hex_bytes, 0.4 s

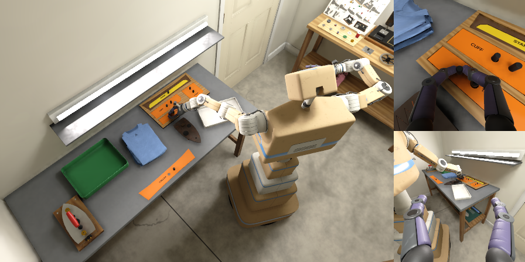R 722 1352 1227, -98 17 -14, -13 4 99, 126, tips 0 -74 146, 0 74 147. L -198 1651 1128, -76 64 7, 8 -1 100, 7, tips 0 12 145, 0 -11 146. Base. Camera 1684, 0 86 52, 100 0 0

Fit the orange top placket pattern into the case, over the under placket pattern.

7FF8028008008008000008008008008008008008038007F9800800800CC58009AF8998005CA903800800800
